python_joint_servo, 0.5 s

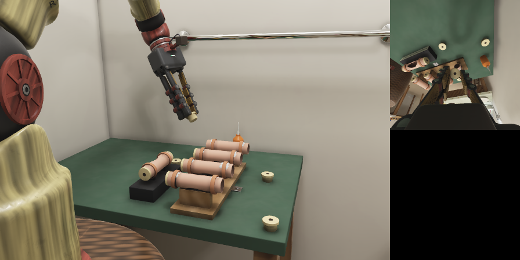R joints 7 41 13 65 -24 80 -46, 669 -191 155, -34 -36 -87, 73 -69 0, 28. Torso joints 152. Camera -233 -183 336, 97 -3 -26, -4 -100 -2
arm.servo_j([0.126, 0.717, 0.234, 1.133, -0.415, 1.394, -0.795])
arm.gripper.move(0.028)
torso.move(0.152)

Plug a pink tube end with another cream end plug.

arm.servo_j([-0.050, 0.971, 0.265, 1.041, -0.866, 1.639, -0.696])
arm.gripper.move(0.020)
